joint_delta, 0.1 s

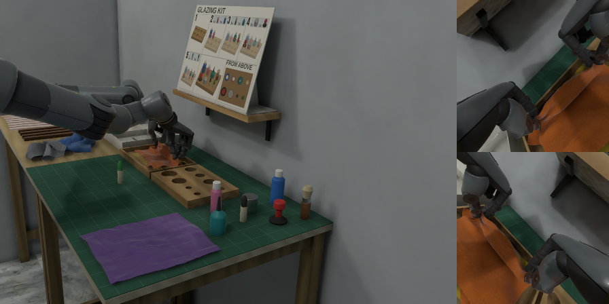R joints 67 0 -62 43 31 -55 51, 709 117 51, 0 0 -100, 98 20 0, 0, tips 17 33 123, 24 48 124, 6 44 123, -14 43 56. L joints 41 44 -38 73 49 -53 14, 719 291 47, -1 1 -100, -98 21 1, 0, tips 16 -36 124, 24 -52 125, 6 -51 126, -14 -43 56. Torso joints 650. Base. Camera 49 -1109 531, 55 77 -32, 82 -57 5

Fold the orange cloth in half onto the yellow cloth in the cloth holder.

R504495500489503505497500t505540480i498479489m500485490r500500500 L504498499493501501497500t506459478i498521489m500522486r500500500
